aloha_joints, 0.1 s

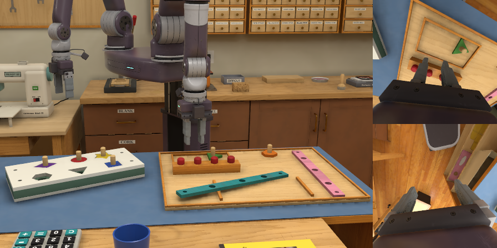R joints -12 10 39 117 0 14 12, 323 -132 167, 0 0 -100, 0 100 0, 94. L joints 72 30 35 118 -7 -3 6, 141 436 91, 0 -1 -100, -95 32 -1, 34. Torso joints 850. Base. Camera 925 1454 501, -57 -77 -27, -80 60 0
[1.260, 0.523, 0.608, 2.062, -0.125, -0.050, 0.113, 0.37, -0.208, 0.181, 0.685, 2.040, 0.000, 0.237, 0.207, 1.00, 0.850, 0.000, 0.000, 0.000]

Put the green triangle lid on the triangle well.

[1.439, 0.447, 0.730, 2.034, 0.024, -0.070, -0.144, 0.37, -0.208, 0.190, 0.660, 2.057, -0.004, 0.235, 0.212, 1.00, 0.848, 0.000, 0.000, 0.000]
